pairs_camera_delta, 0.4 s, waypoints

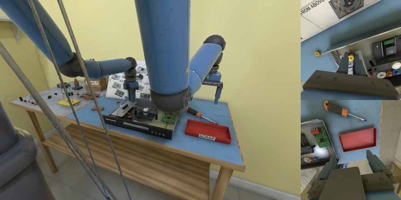R 237 -4 614, -1 90 43, 93 16 -32, 94. L -118 -4 874, -1 90 43, 64 34 -69, 18. Base. Camera 436, 1 -90 -43

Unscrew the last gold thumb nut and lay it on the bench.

R: position x=+0 y=+0 z=+0 | L: position x=-1 y=+1 z=+0 rotation rx=-0.2 ry=+15.1 rz=+7.2 grip=+15 | base forward=+0 left=+0 turn_left=+0.0
